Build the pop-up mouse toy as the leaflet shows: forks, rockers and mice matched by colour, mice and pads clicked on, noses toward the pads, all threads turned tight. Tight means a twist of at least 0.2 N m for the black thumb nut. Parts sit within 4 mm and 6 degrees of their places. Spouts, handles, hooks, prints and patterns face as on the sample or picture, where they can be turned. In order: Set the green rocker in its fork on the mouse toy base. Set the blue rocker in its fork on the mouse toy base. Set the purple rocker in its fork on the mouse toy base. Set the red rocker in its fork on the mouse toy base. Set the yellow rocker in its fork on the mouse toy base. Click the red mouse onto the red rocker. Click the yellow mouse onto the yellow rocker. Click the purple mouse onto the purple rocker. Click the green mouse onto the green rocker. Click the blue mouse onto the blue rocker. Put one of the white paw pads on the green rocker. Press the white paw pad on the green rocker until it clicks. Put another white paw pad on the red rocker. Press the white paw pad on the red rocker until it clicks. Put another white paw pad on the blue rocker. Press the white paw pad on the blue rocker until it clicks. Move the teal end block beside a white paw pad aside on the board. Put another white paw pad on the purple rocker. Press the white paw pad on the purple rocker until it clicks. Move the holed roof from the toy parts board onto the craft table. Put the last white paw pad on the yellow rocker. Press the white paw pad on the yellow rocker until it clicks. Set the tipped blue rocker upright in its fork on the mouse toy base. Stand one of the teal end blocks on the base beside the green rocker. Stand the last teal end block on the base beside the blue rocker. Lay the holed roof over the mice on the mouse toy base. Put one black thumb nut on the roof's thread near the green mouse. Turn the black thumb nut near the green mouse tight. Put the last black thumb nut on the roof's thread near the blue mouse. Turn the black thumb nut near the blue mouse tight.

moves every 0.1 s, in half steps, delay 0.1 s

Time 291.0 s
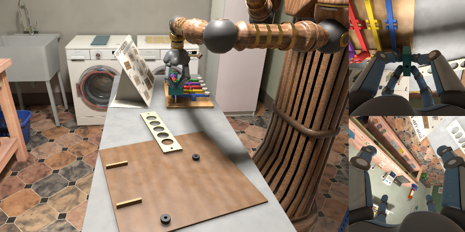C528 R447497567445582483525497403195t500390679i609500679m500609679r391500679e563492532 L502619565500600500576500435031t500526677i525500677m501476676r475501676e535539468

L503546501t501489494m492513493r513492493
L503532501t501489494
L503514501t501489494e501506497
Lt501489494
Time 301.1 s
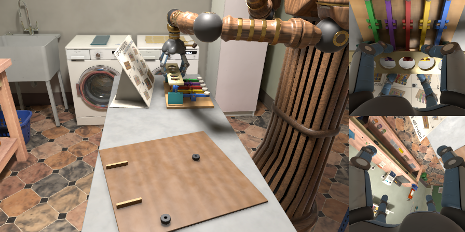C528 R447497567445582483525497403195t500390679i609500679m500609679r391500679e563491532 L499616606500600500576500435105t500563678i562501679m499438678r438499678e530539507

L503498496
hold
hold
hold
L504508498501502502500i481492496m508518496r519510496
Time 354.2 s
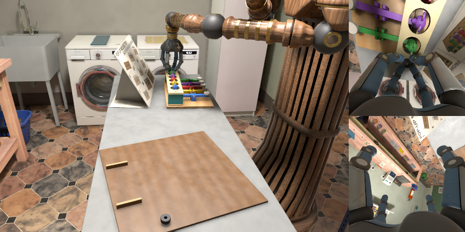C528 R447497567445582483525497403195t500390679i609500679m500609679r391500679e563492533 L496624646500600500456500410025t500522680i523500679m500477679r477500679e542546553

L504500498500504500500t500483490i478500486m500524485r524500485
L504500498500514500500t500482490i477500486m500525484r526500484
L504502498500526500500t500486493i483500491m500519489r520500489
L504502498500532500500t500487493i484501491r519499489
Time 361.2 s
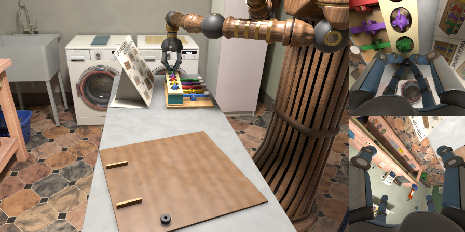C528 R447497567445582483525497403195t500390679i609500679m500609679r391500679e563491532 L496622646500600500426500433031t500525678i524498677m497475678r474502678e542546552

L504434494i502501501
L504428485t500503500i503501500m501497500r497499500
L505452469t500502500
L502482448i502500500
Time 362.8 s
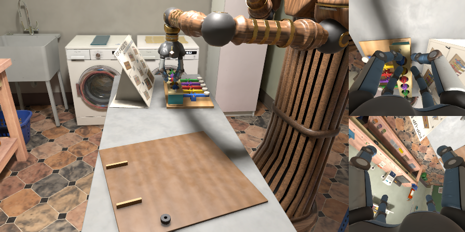C528 R447496567445582483525497403195t500390679i609500679m500609679r391500679e563491532 L496611565499600501430500428039t500529679i529500679m500470678r471500678e535535469

L500506350499498498500e554506384
L500506350e561502390
L501506352497498499500e566506396
L502506353497496499500e568506406
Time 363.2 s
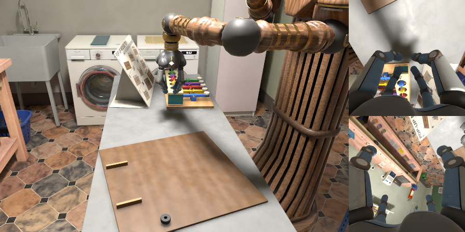C528 R447497567445582483525497403195t500390679i609500679m500609679r391500679e563491533 L495613532500600501431501428039t500529679i529500679m500470678r471500678e548535441

L502508353e572506413
L499508352497498499500e572510422
L500506354e571508431
L500506354497496499500e572506437
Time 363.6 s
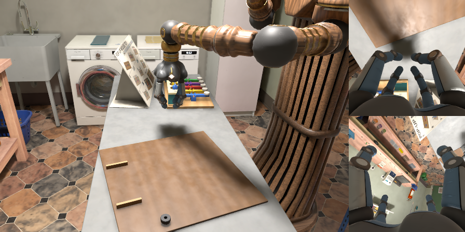C528 R447496567445582483525497403195t500390679i609500679m500609679r391500679e563491532 L495615498500600501432500426039t500529679i529500679m500470678r471500678e565536421

L500506354e571504444
L500506354498498501500e565504454
L500506354498498501500e559508461
L500506354e554508468
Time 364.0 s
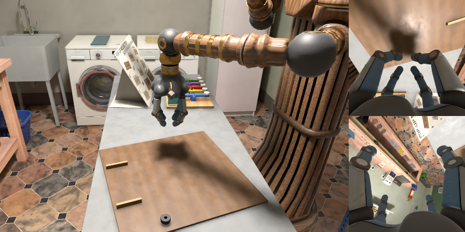C528 R447497567445582483525497403195t500390679i609500679m500609679r391500679e563491533 L495616469500600500434500425039t500529679i529500679m500470678r471500678e582537407

L501506356498498501500e547510473
L501506356498496501500e543512478
L500504354498496501500e530512484
L501506356e524512489
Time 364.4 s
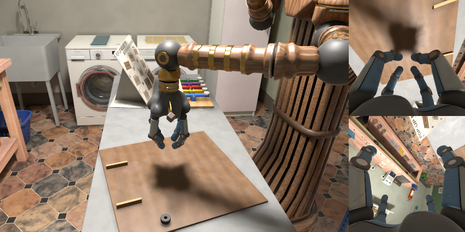C528 R447496567445582483525497403195t500390679i609500679m500609679r391500679e563491533 L494618431500600501435501424039t500529679i529500679m500470678r471500678e594538400

L501504360498498501500e513510494
L500506368e504516498
L499502385498498501500e495508503
L500510407
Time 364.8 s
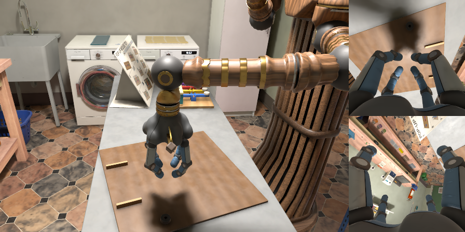C528 R447496567445582483525497403195t500390679i609500679m500609679r391500679e563491533 L494620399500600501436501423039t500529679i529500679m500470678r471500678e599541398

L498532430496498502500
L499556450
L499562470
L500552487e484528508
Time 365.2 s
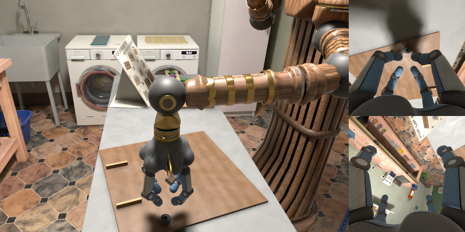C528 R447497567445582483525497403195t500390679i609500679m500609679r391500679e563491533 L494628382500600501437501422039t500529679i530500679m500470678r471500678e597546399

L500528500
hold
hold
hold
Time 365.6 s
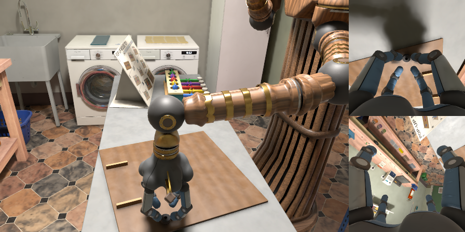C528 R447497567445582483525497403195t500390679i609500679m500609679r391500679e563491533 L494635379500600500437500422039t500529679i530500679m500470678r471500678e596550399

hold
hold
L502498504
L503498505
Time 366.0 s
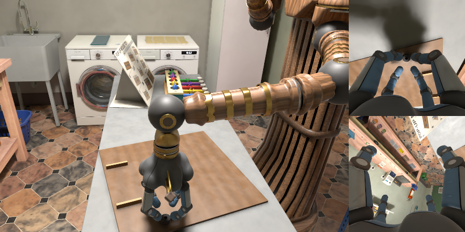C528 R447497567445582483525497403195t500390679i609500679m500609679r391500679e563491533 L494635380500600500437500422039t500529679i530500679m500470678r471500678e596550399

L503496505
hold
hold
L502498504
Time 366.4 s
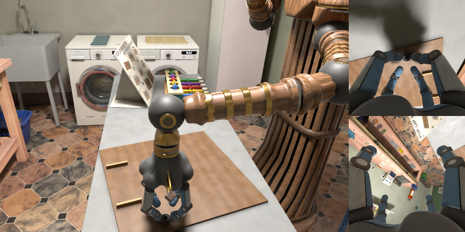C528 R447497567445582483525497403195t500390679i609500679m500609679r391500679e563491533 L494635380500600500437500422039t500529679i530500679m500470678r471500678e597549399

L502502504
L502508504
L504518503
L504532503
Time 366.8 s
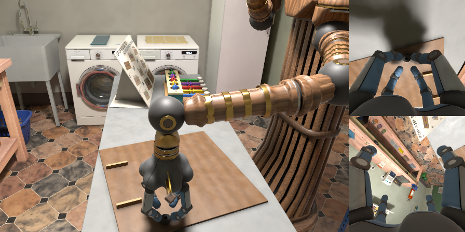C528 R447497567445582483525497403195t500390679i609500679m500609679r391500679e563491533 L494637380500600500437500422039t500529679i530500679m500470678r471500678e597550399

L503536501t500496500i496500500m500504500r504500500
L501526502
L502514504t500496500i495500500r504500500
Lt500499500i499500500m500501500r501500500
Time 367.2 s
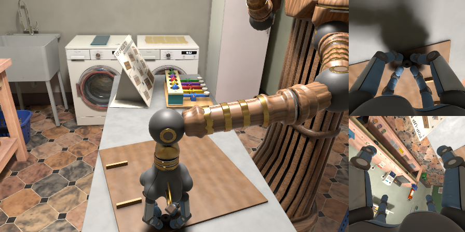C528 R447497567445582483525497403195t500390679i609500679m500609679r391500679e563491533 L494644380500600500437500422034t500526679i527500679m500473678r473500679e596555400

Lt500497499i495500498m500505498r505500498
Lt500492497i489500495m500511495r512500495
Lt500488494i483500491m500517491r517500491
L501498502m500514493
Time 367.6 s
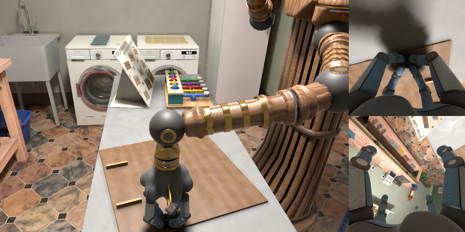C528 R447497567445582483525497403195t500390679i609500679m500609679r391500679e563491533 L494644380500600500437500422025t500523678i522500677m500477677r478500677e596555400

Lm500512494r513500493
Lt500492496
Lm501512494
hold
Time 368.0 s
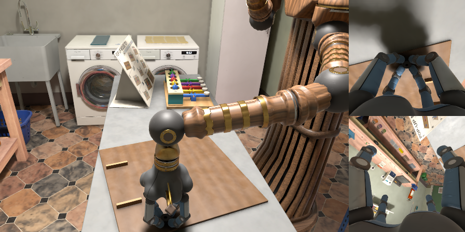C528 R447497567445582483525497403195t500390679i609500679m500609679r391500679e563491533 L494644380500600500437500422022t500521677i521499676m499479676r479500677e596555400

hold
L502472504
L503444505500498500500e489470501
L503416516500496500500e495454498
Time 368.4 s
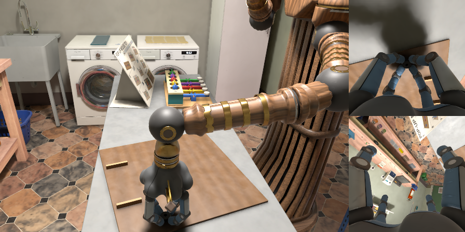C528 R447497567445582483525497403195t500390679i609500679m500609679r391500679e563491533 L494641380500600500437500422022t500521677i521500676m500479676r479500677e596554400

Re494504501 L504402531500494500500e501450497
L504416551500488500500
L503438567500484500500
L503466587501480497500e493484503
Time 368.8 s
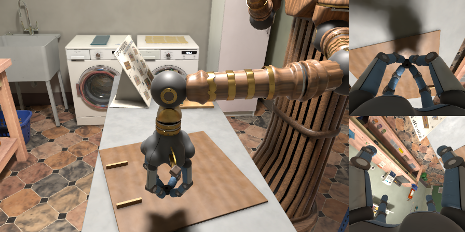C528 R447496567445582483525497403195t500390679i609500679m500609679r391500679e563491533 L495623388499600500443499418022t500521677i521500676m500479676r479500677e599543398

L505484604502476499500e493488503
L506492621502474499500e489492505
L508490629502470499500i487501493r513499493e484494508
L508488633500468500500e476492511
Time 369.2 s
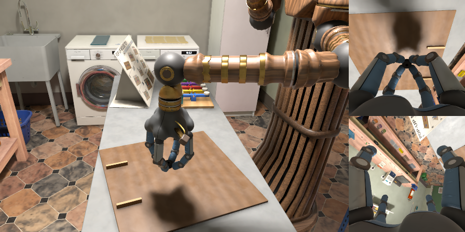C528 R447497567445582483525497403195t500390679i609500679m500609679r391500679e563491533 L496619412500600500460500408022t500521677i521500676m500479676r479500677e600539398

L507490636502468499500e469496514
L507490636502470499500e460496519
L506488634502470499500e455500521
L506488634502470499500e445498528
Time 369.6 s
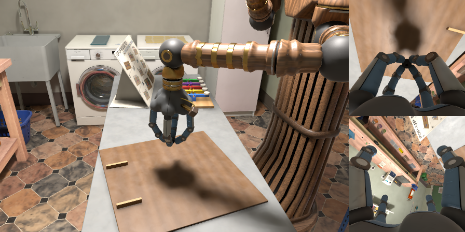C528 R447497567445582483525497403195t500390679i609500679m500609679r391500679e563491533 L497617441500600499483499401022t500521677i521500676m500479676r479500676e594536401

L506490634502468499500e442498532
L507490636502468499500e436496539
L506490634502470499500e437494541
L506490634502470499500e432500548
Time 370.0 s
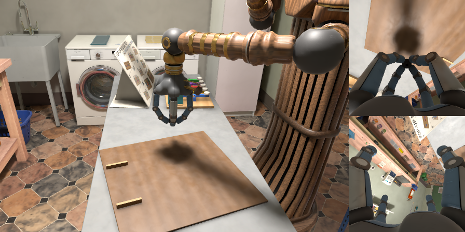C528 R447497567445582483525497403195t500390679i609500679m500609679r391500679e563491533 L498615467500600499505499400022t500521677i521500676m500479676r479500676e582534407

L506488634502468499500e432498552
L508490633501468502500e429500560
L508490633501470502500e428500567
L508490633502470499500e428496573
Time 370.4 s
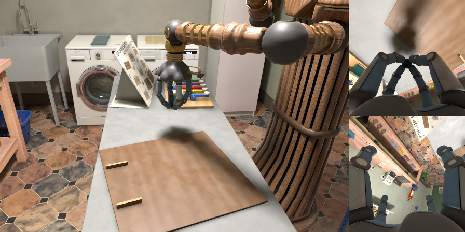C528 R447497567445582483525497403195t500390679i609500679m500609679r391500679e563491533 L499613500500600499531499405022t500521677i521500676m500479676r479500676e567533419

L508490633502468499500e432498576
L506490634501468502500e435500582
L508490633501470502500e436500590
L508490629502470499500e440502594
